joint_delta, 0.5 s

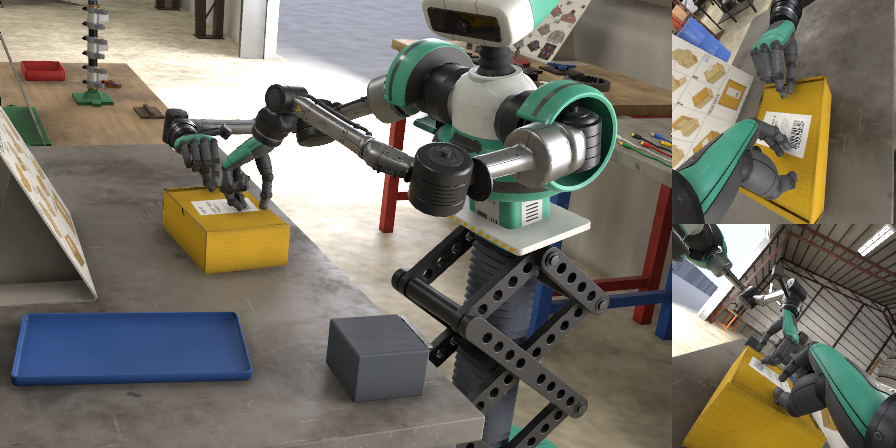R joints 47 53 -27 71 141 -85 -87, 529 -258 98, 7 72 -69, 6 68 73, 2, tips 16 36 123, 16 62 126, 7 44 74, -10 40 66, -22 39 59. L joints 91 8 -74 83 69 -79 18, 508 -122 101, -12 16 -98, -58 79 20, 31, tips 14 -25 124, 25 -71 126, 6 -70 125, -10 -40 66, -21 -39 60. Torso joints 181. Base. Camera 1296 1407 688, -51 -79 -34, -86 51 9

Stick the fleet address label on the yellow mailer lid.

R500491494486492499490536t490463501i500499500m500500500l500500500 L518394513261512535369499t500500500i499501500m500500500r500501500l500500500 B500500500
